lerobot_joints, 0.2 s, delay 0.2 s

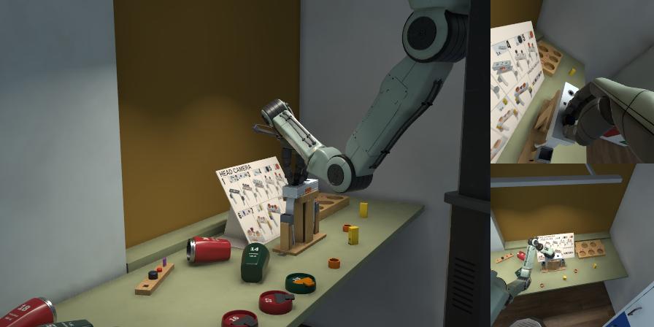R joints -9 31 91 -39 -109 63, 684 -28 1023, 1 0 -100, 31 -95 0, 21, tips 19 33 148, 31 74 150, 8 73 150, -14 51 67. Torso joints 720. Base. Camera -663 826 1327, 89 -44 -16, -44 -90 -1
{"j1.pos": -8.6, "j2.pos": 30.9, "j3.pos": 90.8, "j4.pos": -39.2, "j5.pos": -109.3, "j6.pos": 63.4, "grip.pos": 18, "thumb_x.pos": 18.6, "thumb_y.pos": 33.5, "thumb_z.pos": 148.5, "index_x.pos": 31.4, "index_y.pos": 74.1, "index_z.pos": 150.2, "middle_x.pos": 8.1, "middle_y.pos": 73.0, "middle_z.pos": 149.7, "ring_x.pos": -13.6, "ring_y.pos": 50.5, "ring_z.pos": 67.5, "t1.pos": 719.9, "forward.pos": 0.0, "left.pos": 0.0, "turn_left.pos": 0.0}

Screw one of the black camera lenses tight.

{"j1.pos": -3.8, "j2.pos": 23.9, "j3.pos": 102.8, "j4.pos": -23.8, "j5.pos": -96.6, "j6.pos": 32.4, "grip.pos": 25, "thumb_x.pos": 18.8, "thumb_y.pos": 29.4, "thumb_z.pos": 148.4, "index_x.pos": 31.5, "index_y.pos": 79.2, "index_z.pos": 150.3, "middle_x.pos": 8.1, "middle_y.pos": 77.6, "middle_z.pos": 149.7, "ring_x.pos": -13.6, "ring_y.pos": 50.1, "ring_z.pos": 67.4, "t1.pos": 719.8, "forward.pos": 0.1, "left.pos": 0.0, "turn_left.pos": 0.0}
